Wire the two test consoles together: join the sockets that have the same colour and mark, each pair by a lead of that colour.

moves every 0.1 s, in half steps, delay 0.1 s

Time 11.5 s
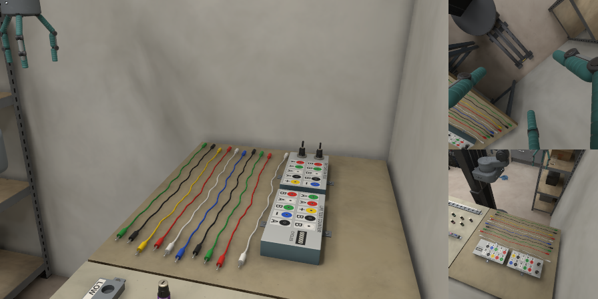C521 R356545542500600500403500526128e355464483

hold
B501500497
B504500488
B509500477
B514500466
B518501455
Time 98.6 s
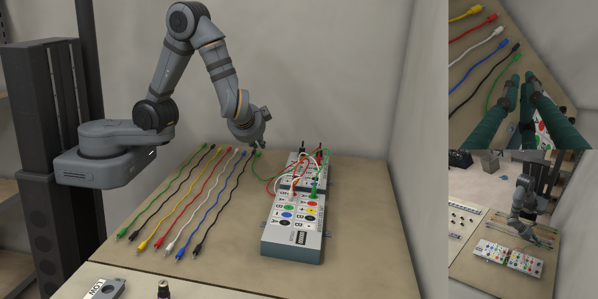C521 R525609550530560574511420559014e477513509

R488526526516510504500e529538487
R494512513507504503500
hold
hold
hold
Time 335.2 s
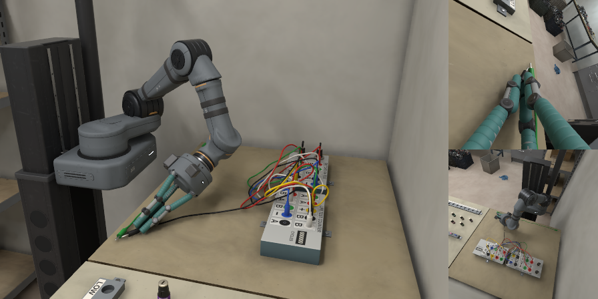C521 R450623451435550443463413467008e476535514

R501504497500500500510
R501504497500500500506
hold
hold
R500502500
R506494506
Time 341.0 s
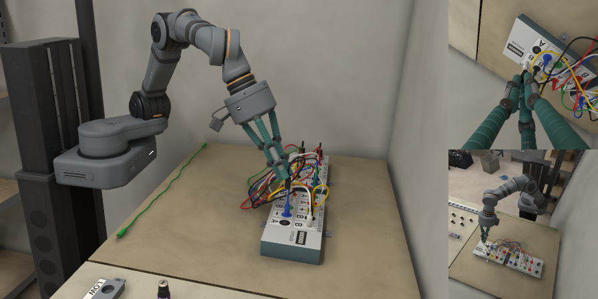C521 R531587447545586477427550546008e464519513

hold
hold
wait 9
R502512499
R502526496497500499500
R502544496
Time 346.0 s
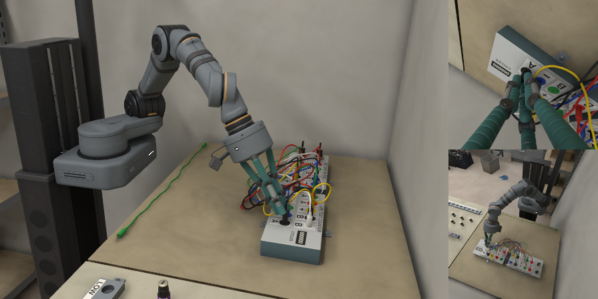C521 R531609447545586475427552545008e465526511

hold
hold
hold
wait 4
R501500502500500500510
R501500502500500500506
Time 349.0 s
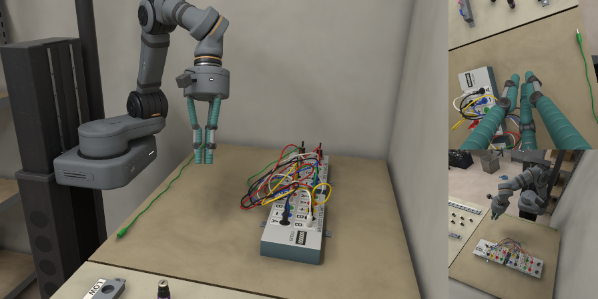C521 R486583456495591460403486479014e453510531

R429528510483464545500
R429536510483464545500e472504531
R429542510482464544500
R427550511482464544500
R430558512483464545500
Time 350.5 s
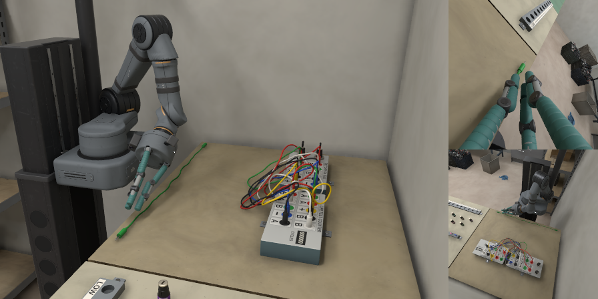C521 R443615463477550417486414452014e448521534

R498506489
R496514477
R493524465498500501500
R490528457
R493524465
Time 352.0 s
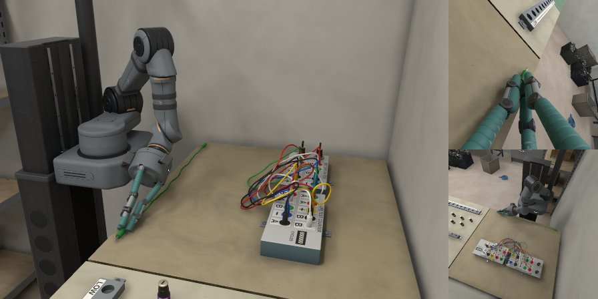C521 R440623451476549416487413452009e451529521

hold
hold
hold
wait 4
R502490499504502495500
R499470498505508490500
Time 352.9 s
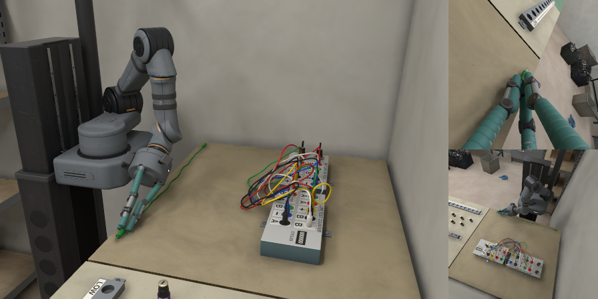C521 R440623451476550417486413452009e451529521

R500440500509518480500
R504418500513526471500
R517414501514530466500
R530420503515530463500
R547430504515530463500
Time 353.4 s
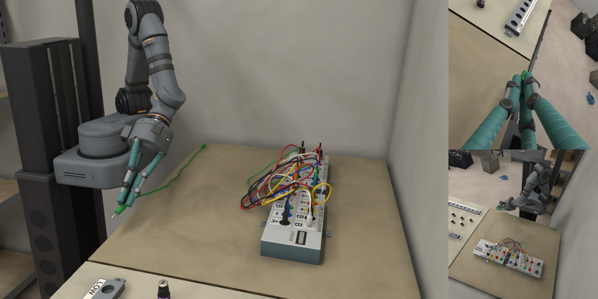C521 R442605452474564428456426450008e443512533

R561440505517532462500
R580454506518532459500
R598466511518532456500
R609476514518534456500
R615480517520534455500
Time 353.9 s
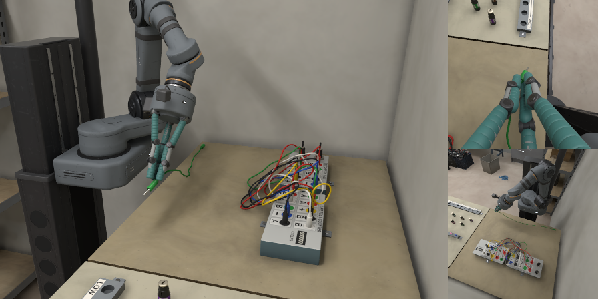C521 R463591454482583447419456460008e446506539

R618484518520532455500
R618482518520532455500
R618482518520534455500
R618482518518534456500
R619482520518534456500
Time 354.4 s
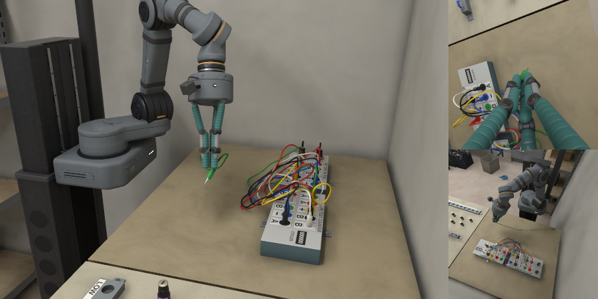C521 R494586458503594465401497486008e454507530

R619482520520534455500
R617484521520534455500
R616486519520534455500
R605498519518532456500
R586514516518530459500e511516498
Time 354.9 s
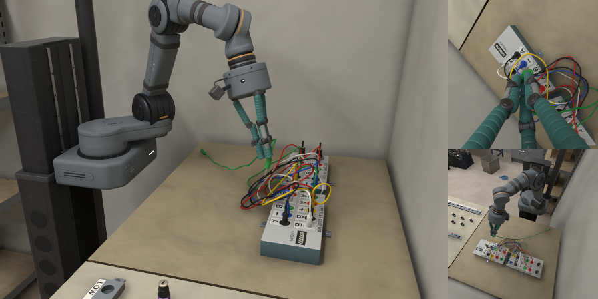C521 R525581463530592475408535520008e462510523

R557526513514524468500
R527530507508516479500
R509524504504510488500
R501512502
hold
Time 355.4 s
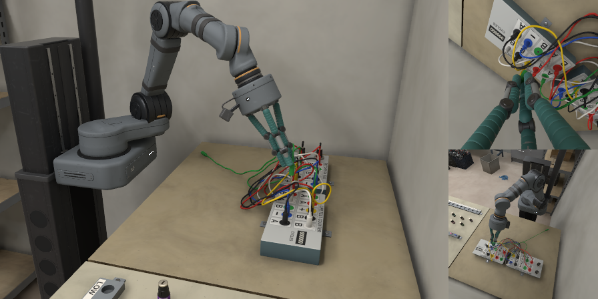C521 R535587464545586477422550538008e463512523

hold
hold
hold
hold
hold
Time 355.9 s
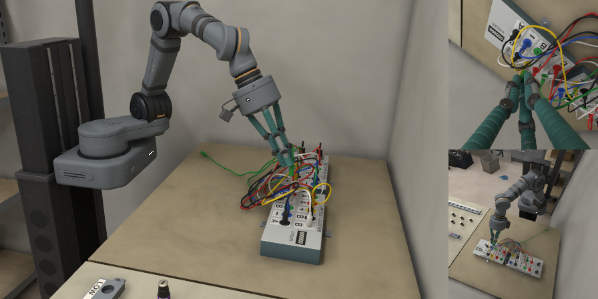C521 R535587465544587477422550538008e463512523

hold
hold
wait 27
R487506498502500499500
R475516494
R475538494502500496500
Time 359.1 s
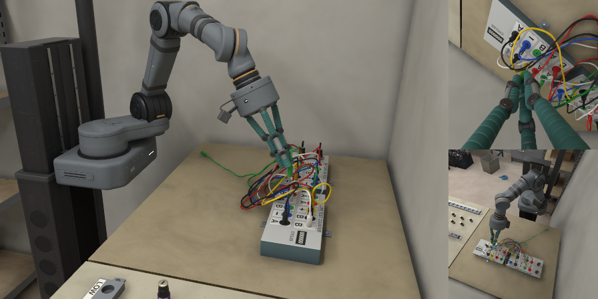C521 R534588464545587478423550539008e462512523

R482560497
R490558499
R497542499
R500520500
hold
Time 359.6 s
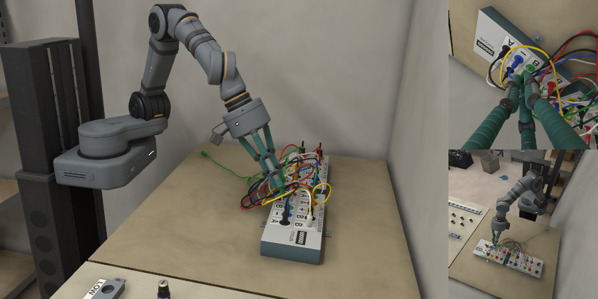C521 R530601464546586479423551539008e462514521

hold
hold
R500500500
hold
hold
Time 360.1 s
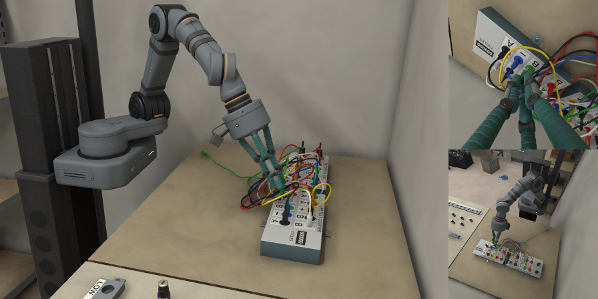C521 R530601463546586478423551539008e462514521

hold
hold
hold
hold
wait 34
R503510501501498502500
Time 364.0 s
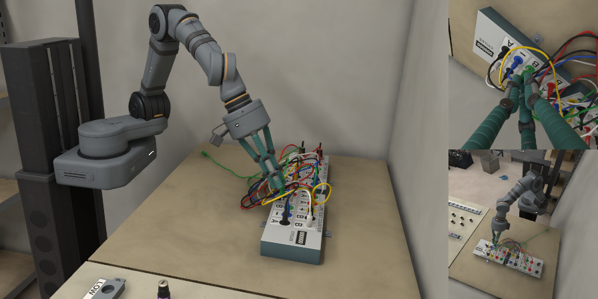C521 R530601463546586478423551539008e462514521

R507518500
R515516502
R520510507
R519506508500500500500
R515504505
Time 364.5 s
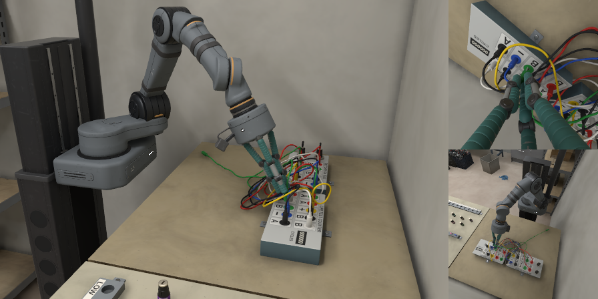C521 R534604464545587479422550539008e464515520

R508506502
R503510501
R501512502
R500510500
hold
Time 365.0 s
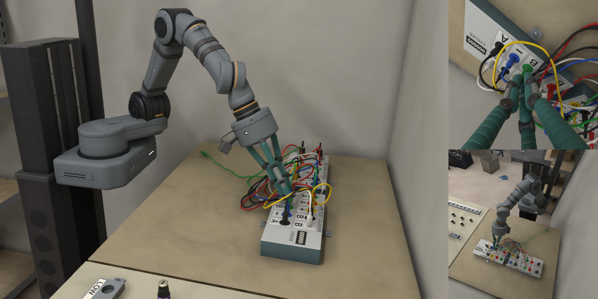C521 R535606465545587479423550539008e466516519

R500506500
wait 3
R500506500
R500512500
R500518500
R500526500
R500530500
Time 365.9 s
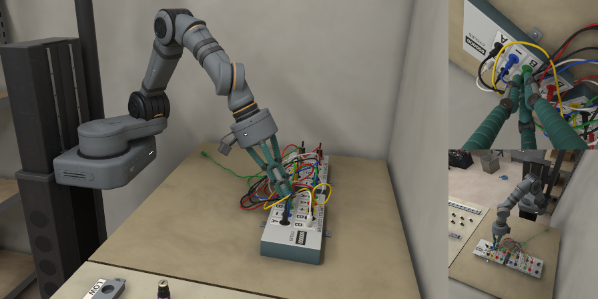C521 R535607465546586479423550539008e466517519

R498532501
R501536502
hold
hold
R501520502
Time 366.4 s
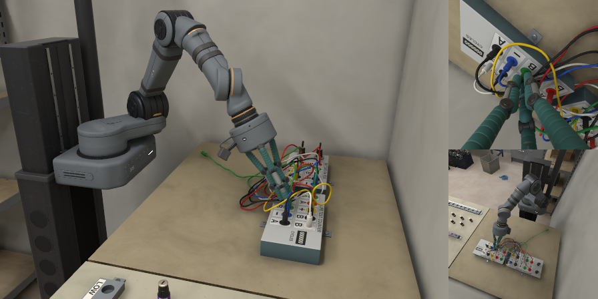C521 R535609465547585478424552538008e466518519

R501514502
R500506500
R500500500
hold
hold
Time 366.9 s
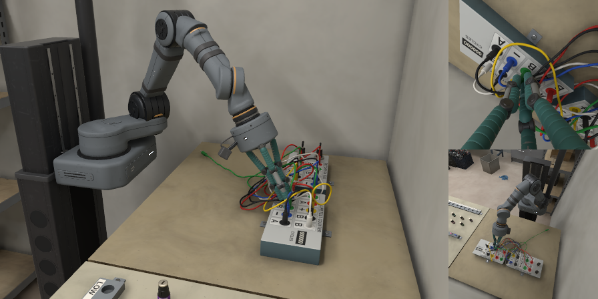C521 R535609465546587479423550539008e466517518

R500500500502500499510
R500500500500500500506
hold
R501500502
hold
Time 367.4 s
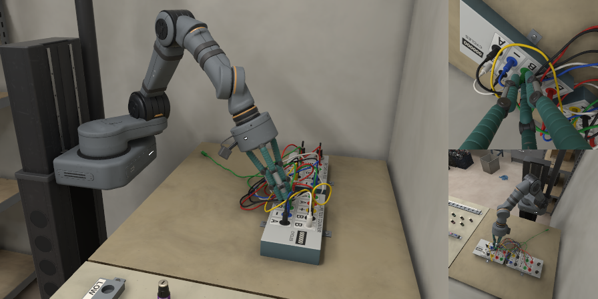C521 R535609465545587479423550539014e466517518

hold
hold
R495488503
R487470505
R477444509
R472424512
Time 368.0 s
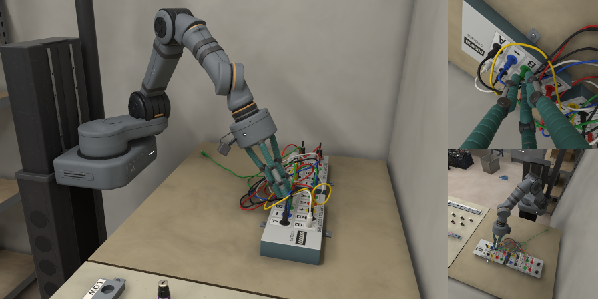C521 R534606465546587479423550539014e465516520

R472406515504502502500
R472402524506502506500
R465424554517506518500
R456454587530512531500
R452478603535516539500
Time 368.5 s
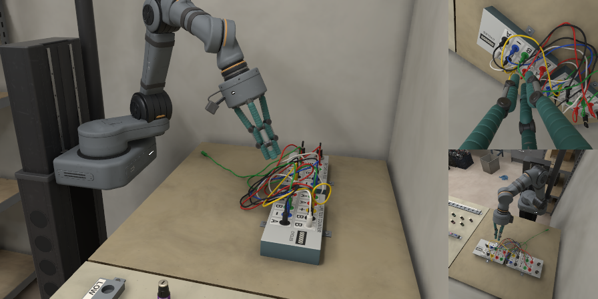C521 R526583473540590484421543543014e457509528

R453494608537516543500
R452504610540516544500
R453510612542516543500
R453520612542516543500
R452528610542516543500
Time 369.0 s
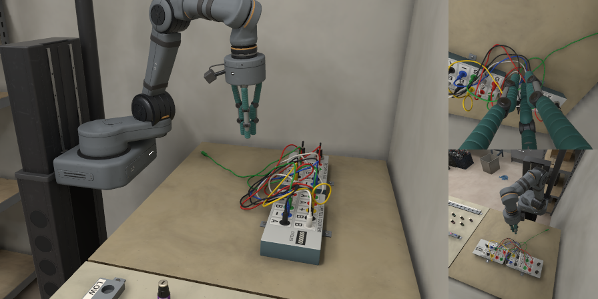C521 R513581502504599513422495562014e463509528

R454538607541516541500
R456548606539516542500e540526492
R457558603538514540500
R460566596536514537500
R460570589532514534500
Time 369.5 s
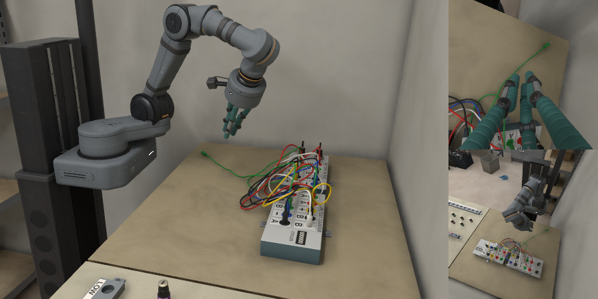C521 R500592531473583548443446561014e472515525

R463574585531512533500
R467570581529512529500
R469562570524512525500
R478546548516508519500
R486528532509504511500
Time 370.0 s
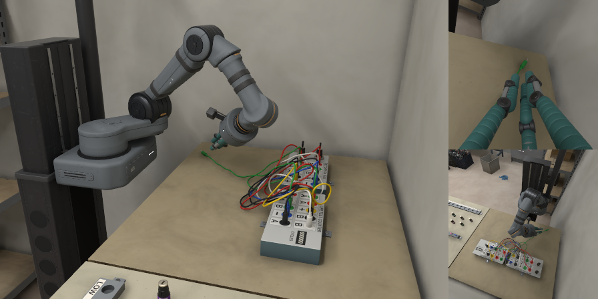C521 R490611553459555573471416546014e485528520

R495512515
R499504503500502500500
hold
hold
R495506508
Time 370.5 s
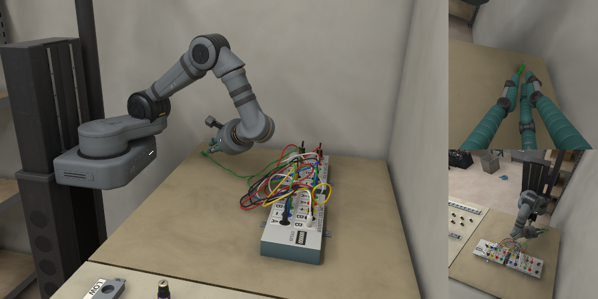C521 R489615557458549576476413543014e488532519

R488512519
R481522530499500498500e491508520
R477528535e490512522
R482526529e494508517
R490520518e499506510
